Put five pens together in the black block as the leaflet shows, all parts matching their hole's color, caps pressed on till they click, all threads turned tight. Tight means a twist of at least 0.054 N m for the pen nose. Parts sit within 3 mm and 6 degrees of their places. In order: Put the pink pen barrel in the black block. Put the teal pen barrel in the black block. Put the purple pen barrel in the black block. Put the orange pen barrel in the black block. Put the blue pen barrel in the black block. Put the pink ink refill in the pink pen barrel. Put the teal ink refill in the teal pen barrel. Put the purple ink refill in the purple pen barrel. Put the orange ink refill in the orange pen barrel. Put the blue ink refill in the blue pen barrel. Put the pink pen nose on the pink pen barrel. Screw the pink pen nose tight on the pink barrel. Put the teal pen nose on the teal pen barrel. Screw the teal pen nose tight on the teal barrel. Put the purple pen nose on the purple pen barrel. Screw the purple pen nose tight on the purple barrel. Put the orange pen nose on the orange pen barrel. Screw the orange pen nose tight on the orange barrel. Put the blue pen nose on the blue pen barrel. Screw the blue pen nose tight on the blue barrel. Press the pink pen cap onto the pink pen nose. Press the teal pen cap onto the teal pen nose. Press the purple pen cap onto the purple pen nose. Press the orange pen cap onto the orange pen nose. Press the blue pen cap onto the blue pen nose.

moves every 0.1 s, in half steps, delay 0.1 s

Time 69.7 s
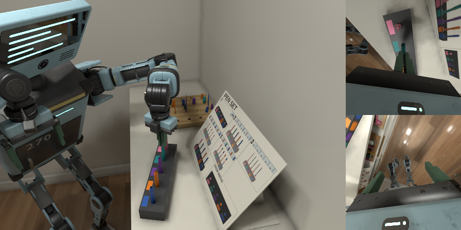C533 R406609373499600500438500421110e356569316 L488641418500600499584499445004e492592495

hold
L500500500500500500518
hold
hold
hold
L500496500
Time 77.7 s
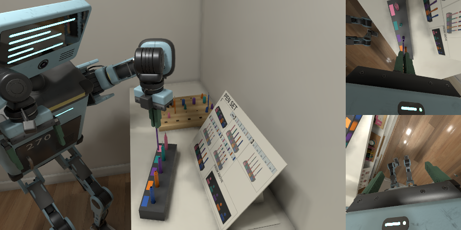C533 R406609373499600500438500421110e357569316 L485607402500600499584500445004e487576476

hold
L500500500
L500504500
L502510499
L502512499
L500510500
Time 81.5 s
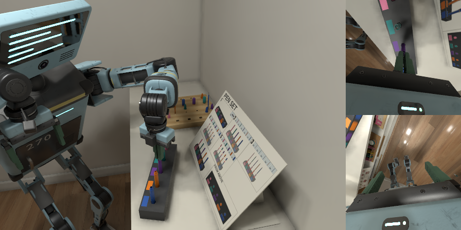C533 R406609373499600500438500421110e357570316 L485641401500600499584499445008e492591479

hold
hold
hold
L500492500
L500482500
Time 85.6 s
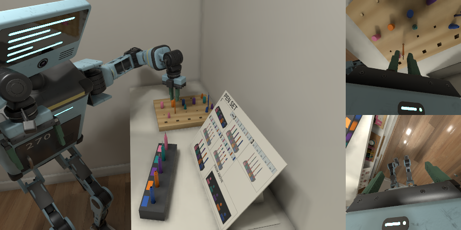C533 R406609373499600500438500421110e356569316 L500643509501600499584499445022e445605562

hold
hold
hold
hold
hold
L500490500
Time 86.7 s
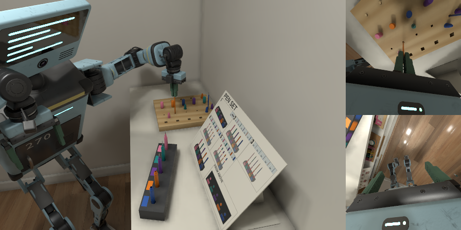C533 R406609373499600500438500421110e356569316 L499634507501600499584499445004e448604560

L480454426
L475468408
L473476399
L473476399
L473476399
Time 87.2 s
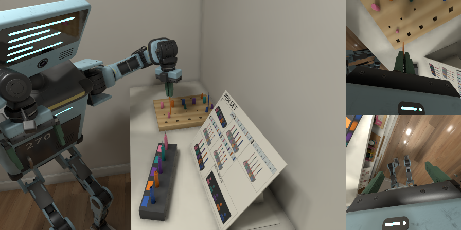C533 R406609373499600500438500421110e356569316 L493625483501600500584499445004e466601548

L473476399
L476478400
L479476400
L480476399e551474406
L482476398e541458408
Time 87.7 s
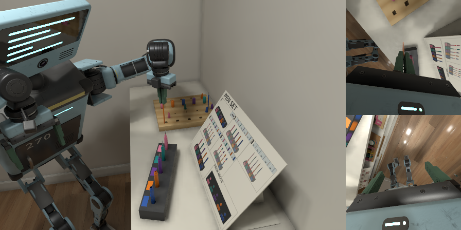C533 R406609373499600500438500421110e357569316 L487618455500600499584500445004e484596525

L485476398500500500500e528444412
L486476397e518436414
L491478396e515450409
L494476397e511464404
L494478397e502460406
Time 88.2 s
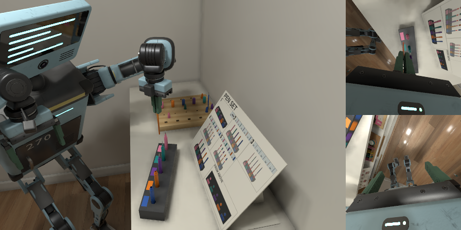C533 R406609373499600500438500421110e357570316 L484612427500600500584500445004e489583499

L495476396e493456407
L496476397e488462403
L498478396e484474401
L498478396e477476401
L499480401e472482405
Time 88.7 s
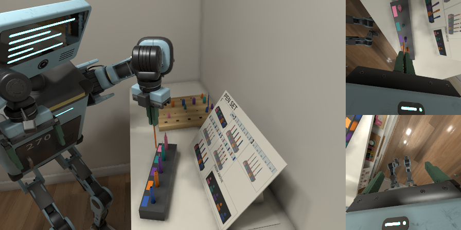C533 R406609373499600500438500421110e357569316 L483605398499600500584500445004e486573472

L499498422
L499518450
L502522474
L501514492
L500506500
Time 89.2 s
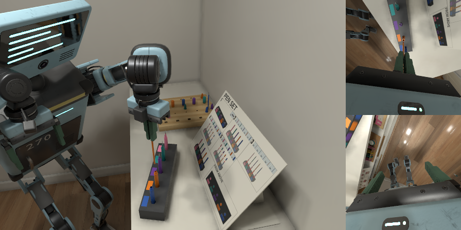C533 R406609373499600500438500421110e357569316 L483607386500600499584500445004e483574460

hold
hold
L501502502
L501504502
L500508500
L502510499
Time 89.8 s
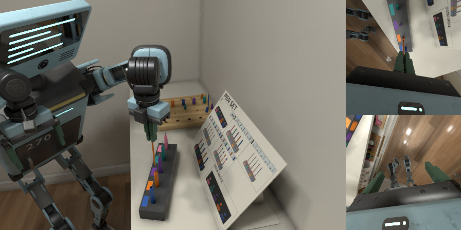C533 R406609373499600500438500421110e357569316 L483608386500600499583500445004e483574461

L502512499
L500510500
L500510500
L500510500
L500510500
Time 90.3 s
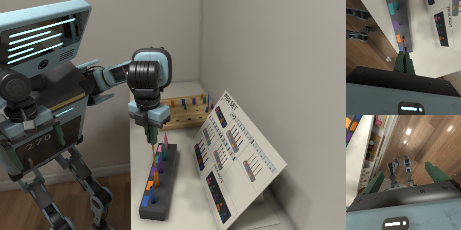C533 R406609373499600500438500421110e356569316 L483611386500600499583500445004e484576461

L500510500
L500510500
L500510500
L500510500
L500510500
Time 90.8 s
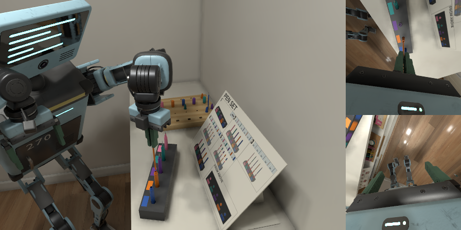C533 R406609373499600500438500421110e357569316 L483614386500600499584500445004e484577461

L500512500
L500512500
L500510500
hold
hold
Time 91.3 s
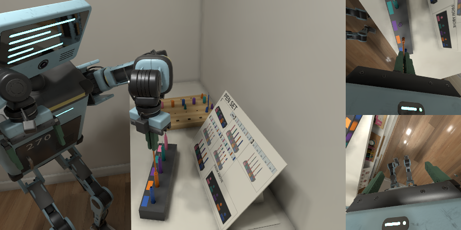C533 R406609373499600500438500421110e357569316 L483617386500600499583500445004e485578461

hold
L500518500
L500538500
L502552499
L502558499
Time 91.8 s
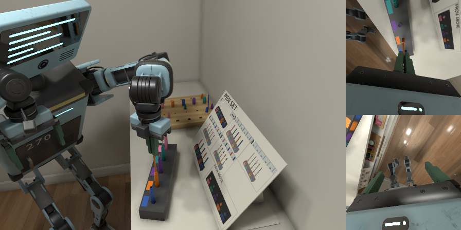C533 R406609373499600500438500421110e357569316 L483624386500600499583500445004e486582462

L499564498
L498564501
L500556500
L500544500
L500530500
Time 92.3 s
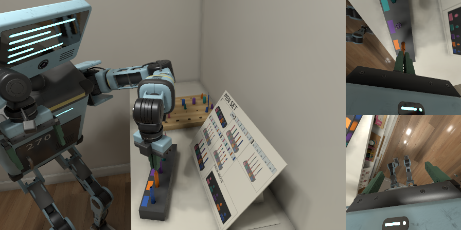C533 R406609373499600500438500421110e357569316 L483639385500600499583500445004e489589463

L500516500
hold
L500502500
hold
hold
L500500500500500500518
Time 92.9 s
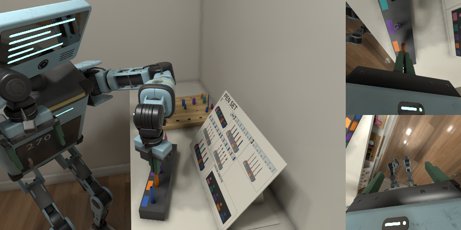C533 R406609373499600500438500421110e357569316 L483641385500600499584500445004e489591463

hold
hold
hold
L500496500e498490501
L500488500
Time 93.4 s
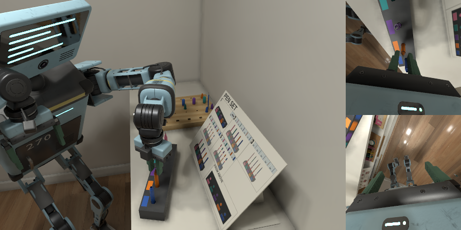C533 R406609373499600500438500421110e356569316 L483641385500600499584500445022e489590463

L500476500
L500466500
L509456516
L522452546500502500500
L534462574500504500500
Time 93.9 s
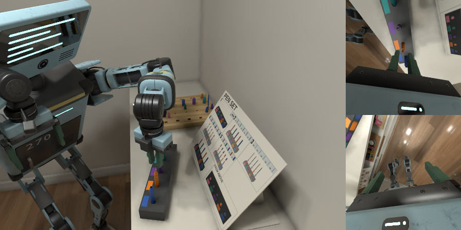C533 R406609372499600500438500421110e356569316 L485631390500600499583500445022e489585467

L543482592500504500500
L547498599500504500500
L548500600500506500500e507508600
L548500600501506502500e501508595
L547500602501504502500e495512591
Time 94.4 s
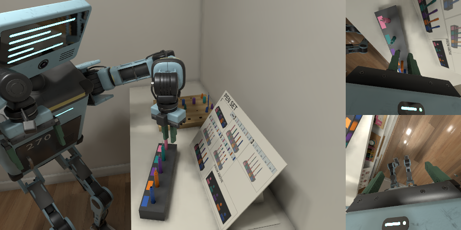C533 R406609373499600500438500421110e356570316 L498629416500600499580499441022e491587493

L548502600502504499500e492518589
L548500600502506499500e486518585
L547500599e481516581
L547500599500504500500e478516577
L548500600500506500500e476518570
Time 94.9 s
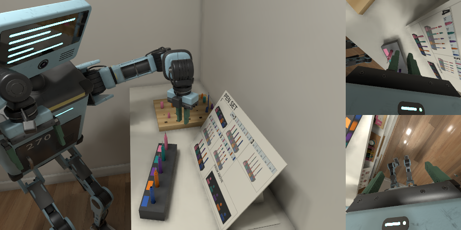C533 R406609373499600500438500421110e356570316 L510629444500600499578499437022e487592516

L547500602500506500500e474516564
L547500602502504499500e472516561
L548500600502504499500e473516553
L547500599500506500500e475512544
L547502599
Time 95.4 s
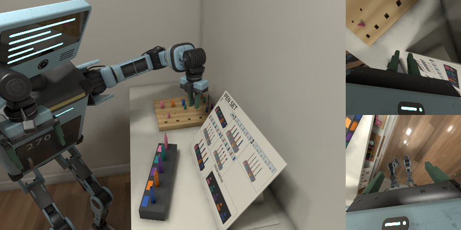C533 R406609373499600500438500421110e356569316 L523629472500600499574499433022e479596532

L548500600500504500500
L548500600502506499500
L548500600502506499500
L548500600502504499500
L547502599502504499500
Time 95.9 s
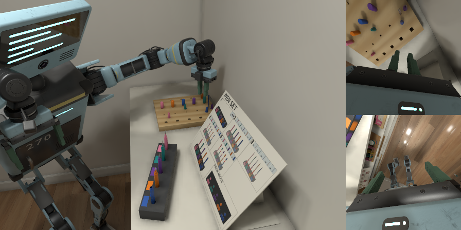C533 R406609373499600500438500421110e356570316 L536629500501600499571499430022e474599539

L549504598500506500500
L540514577
L522530546502502499500
L511530519
L503516505
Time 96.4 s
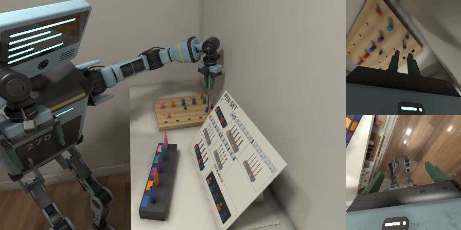C533 R406609373499600500438500421110e356570316 L544634517500600499569499428022e473600541

hold
hold
hold
L502516499
L500534497
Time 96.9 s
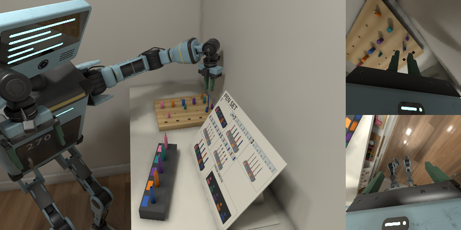C533 R406609373499600500438500421110e356569316 L544636517501600499569499428022e473601541

L499540498
L500534500
L500520500
hold
L500500500
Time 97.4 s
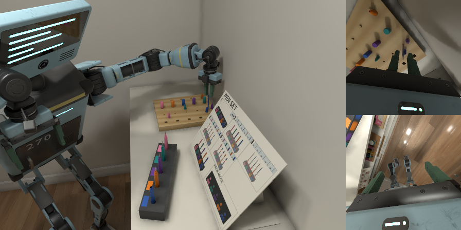C533 R406609373499600500438500421110e356569316 L544643517501600499569499428022e472602542

L500500500500500500478
hold
hold
hold
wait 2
L500490500
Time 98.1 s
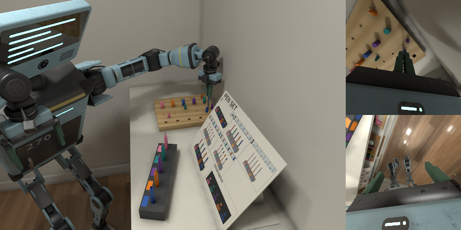C533 R406609373499600500438500421110e357569316 L544643517501600499569499428004e472602542

L500480500
L500470500
L500460497
L494444485
L484430467e508480487
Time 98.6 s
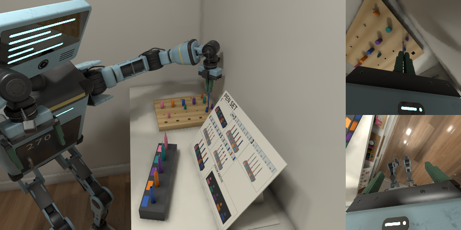C533 R406609373499600500438500421110e357570316 L544634516501600499569499428004e474600540

L472442439502498499500e508480487
L462464414500496500500e509488489
L458480405501494502500e510494486
L458484405498494501500e513488481
L457484403498496501500
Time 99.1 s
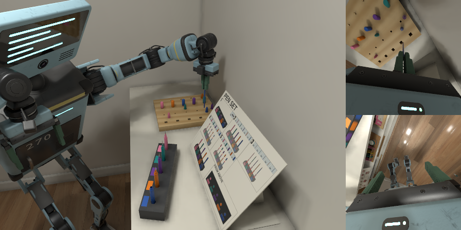C533 R406609373499600500438500421110e356569316 L535624496501600500572499430004e475597538

L457484403498496501500
L456484402500496500500
L457484403500496500500
L457484403498496501500
L457484403498496501500e522472451
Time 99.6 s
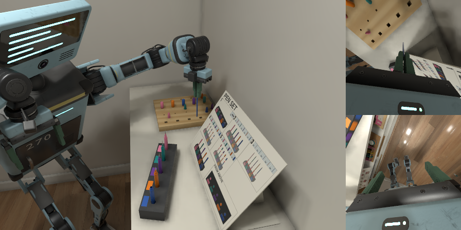C533 R406609373499600500438500421110e357569316 L523619467501600500575499433004e482593527

L458484402498496501500
L458482402500496500500
L457484403500496500500
L458484405498496501500
L458484405498496501500
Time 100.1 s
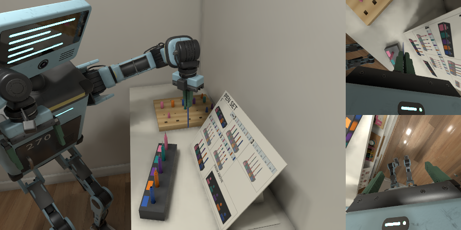C533 R406609373499600500438500421110e357569316 L511614440501600500577499436004e488586509

L457484403500496500500e509472423
L457484403500496500500e504468419
L457482403500496500500
L458482402497496500500
L458484402497496500500
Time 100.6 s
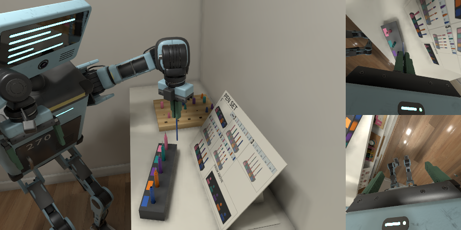C533 R406609373499600500438500421110e357569316 L499610414500600499580499439004e489579486

L457484403500496500500
L457484403500496500500
L457484403500496500500e470476409
L458484405499496498500
L458484405499496498500
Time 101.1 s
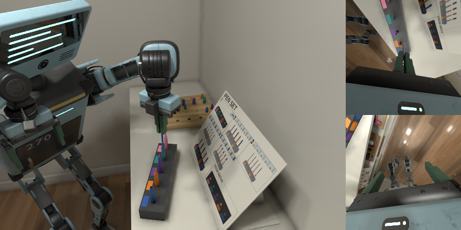C533 R406609373499600500438500421110e357569316 L488605387500600500582500443004e483573461

L459486407497496500500
L468504427498496501500
L479522453
L491524477
L497514492499500498500
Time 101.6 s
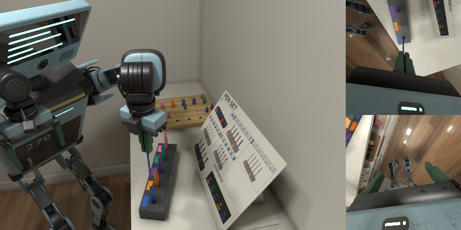C533 R406609373499600500438500421110e357569316 L480607370500600499583500445004e475574444

L500506500
hold
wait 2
L500502500
L500506500
L500510500
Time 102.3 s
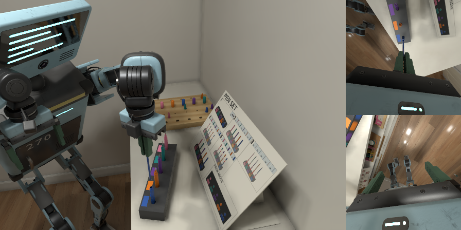C533 R406609373499600500438500421110e357569316 L480608370500600499583499445004e475574445

L500510500
L499510498
L499510498
L499510498
L500510500
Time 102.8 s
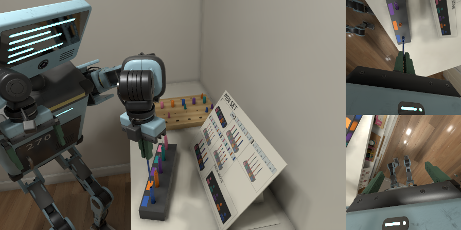C533 R406609373499600500438500421110e357569316 L480611370500600499583499445004e476576445

L500512500
L500512500
L500510500
L500510500
L500510500
